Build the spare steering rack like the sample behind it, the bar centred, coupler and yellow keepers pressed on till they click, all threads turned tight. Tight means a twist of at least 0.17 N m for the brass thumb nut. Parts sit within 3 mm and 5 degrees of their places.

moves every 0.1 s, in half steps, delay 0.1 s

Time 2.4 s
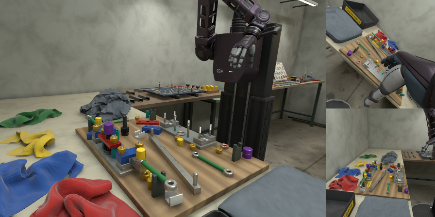C515 R578510444500600500424500435080t513490603i518589604m503590605r489590602l476588586e548428488

hold
R500494500
R500482500e500482500
R500464500e501464498
R501450498e500452500
R503446499e498452503
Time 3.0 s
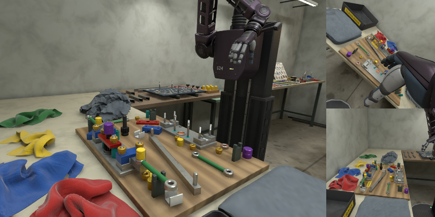C515 R578505444500600500424500435080t513490603i518589604m503590605r489590602l476588586e548425489

R501448498e498454503
R500454500e499454502
R500456500e500454500
R500458500e501454498
R500468500e504458493
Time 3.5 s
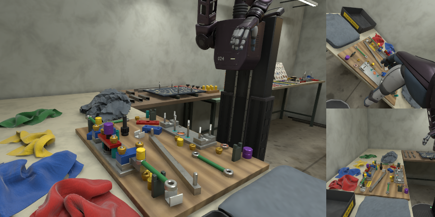C515 R578493444500600500424500435080t513490603i518589604m503590605r489590602l476588586e548414489

hold
hold
R501500498
hold
hold
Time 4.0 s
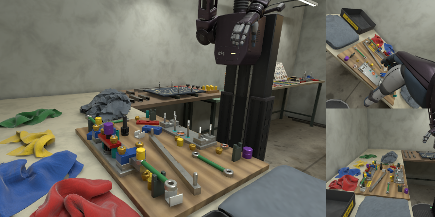C515 R578490444500600500424500435080t513490603i518589604m503590605r489590602l476588586e548408488

hold
Rm500499500
Ri498500500m500484499r500491501l500498501
Ri496500500m500463488r500464495l502480506
Ri496500500m501453468r502446473l505455497
Ri497500500m502464463r502456456l506448473
Rm501484473l503467461
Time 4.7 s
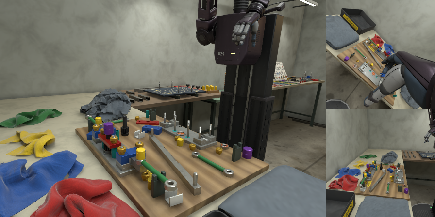C515 R578490444500600500424500435068t513490603i514589604m504553593r489553596l478566591e548408488

Rm501496488l502489470
R500500500m500499494l500500486
Rm500500496r500501496l501500496
Rr500500498
R502502504502502497500r500500498l500500499
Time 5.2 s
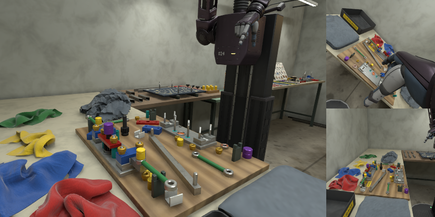C515 R578490444500600500424500435061t513489603i513589604m505537564r491533558l482532552e548408488

R504506509506506490500r500500499e490500501
R505508515511512481500e483502501
R508510521517516475500l500501499e476504501
R514510527522520469500r500501499e467506501
R519510530524524461500e460510501
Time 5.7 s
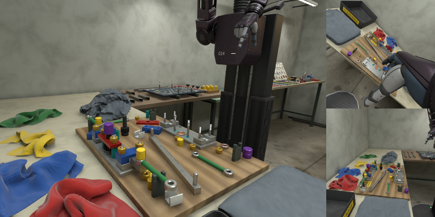C515 R580492447511599506421513440061t513489603i513589604m505537563r491533556l482532551e545409488

R528506531528530451500e452512501
R535498531530534443500e447516503
R543486529534540437500e441518504
R547474522535544432500e436524505
R550460510536550426500e433528506
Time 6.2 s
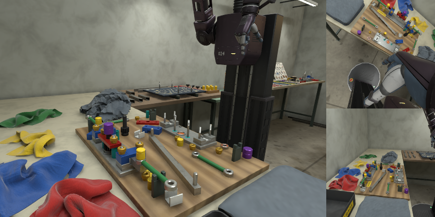C515 R589491455555581520424558470061t513489603i513589604m505537563r491534556l482533550e533412489

R548444494536556421500e428534507
R541428476540562416500e424540510
R523418455541568415500e424544512
R501412433541574415500e424550517
R473414413542580416500e425556520
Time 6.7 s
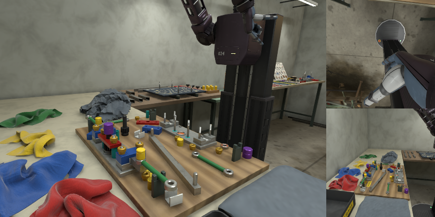C515 R600475452597524497477595522061t513489603i513589604m505537563r491534556l482533550e517420491

R445424398546584418500e428560522
R414442388551586421500e430562525
R385466385556588424500e434566528
R362496392560586429500e438568532
R345528405565584432500e443570536
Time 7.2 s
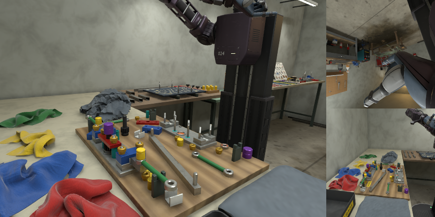C515 R583457425569477431563566541061t513489603i513589604m505537563r491534556l482533550e499434497

R334558419569582434500e448572539
R329586438570578440500e455570538
R325610456573578446500e459574540
R323632476573574453500e463574541
R326646497573568461500e470574538
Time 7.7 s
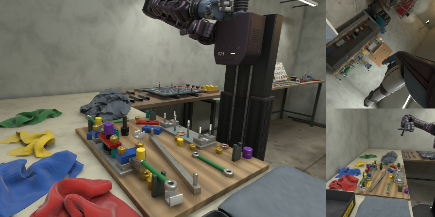C515 R540474405500511401600505501061t513489603i513589604m505537563r491534556l482533550e488450506

R330654518574562468500e475574536
R346650537571552473500
R365636551565540479500
R396614556555528482500
R421594557547520484500
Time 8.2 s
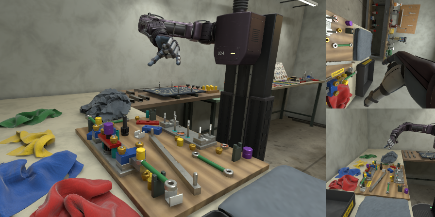C515 R496515413468572438586494449061t513489603i513589604m505537563r491534556l482533550e482471515

R441576555540514485500
R456558548530510486500
R469542540522506490500
R481528528516504493500
R490516517510502495500
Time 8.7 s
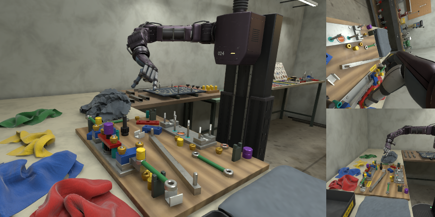C515 R484531425473588462581499441061t513489603i513589604m505537563r491534556l482533550e481476518

hold
hold
hold
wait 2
R506498499
R507496500
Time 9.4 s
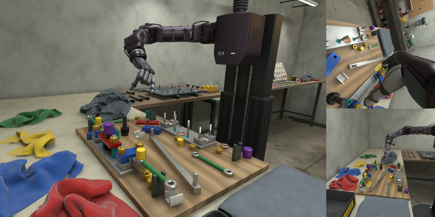C515 R482533428475591466580500440061t513489603i513589604m505537563r491534556l482533550e481477518

hold
hold
R503500499
hold
R503506499t500510501i500490501
R502520501t500512501i500489501
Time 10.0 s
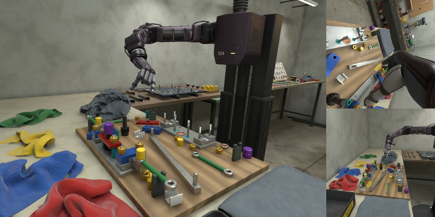C515 R483533428475591466580500440060t513490603i513588604m505537563r491534556l482533550e481477518

R501538503499500502500t500514501i500486501
R501548503t500512500i500487500
R503552502t500512500i500487500
R504550500t500506500i500495500e504526490
R503546499t501523496i501479496m500500498r500500498l501500499e504522493
